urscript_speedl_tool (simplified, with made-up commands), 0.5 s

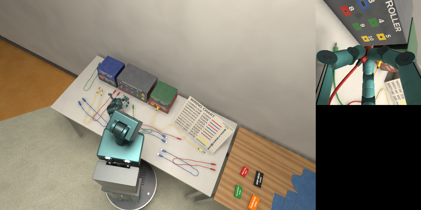R -141 1486 825, 59 49 64, 78 -54 -31, 7, tips 0 -14 152, 6 4 149, -13 7 152. Base. Camera 2449, 7 88 47, 100 -8 0

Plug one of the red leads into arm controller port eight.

speedl(in_tool([-0.023, -0.111, 0.139, 0.42, 0.00, 0.01]), a=5)
rq_move(255)
set_thumb([0.000, 0.000, 0.000])
set_index([0.000, 0.000, 0.000])
set_middle([0.000, 0.000, 0.000])
set_base([0.000, 0.000, 0.000])
